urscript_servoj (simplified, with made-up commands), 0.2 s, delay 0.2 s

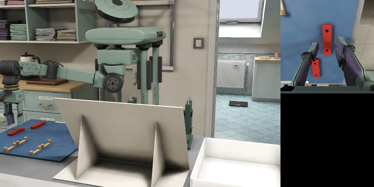R joints 72 100 -81 84 -80 100 12, 718 -276 925, 0 0 -100, 3 -100 0, 40. Torso joints 617. Base. Camera 1814 730 1358, -92 -33 -22, -34 94 -1
servoj([1.2600, 1.7529, -1.4204, 1.4705, -1.4024, 1.7407, 0.2107])
rq_move(170)
set_torso([0.617])
set_base([0.000, 0.000, 0.0000])

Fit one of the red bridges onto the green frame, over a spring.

servoj([1.2707, 1.7232, -1.4458, 1.5014, -1.4261, 1.7090, 0.2226])
set_base([0.000, 0.000, 0.0001])
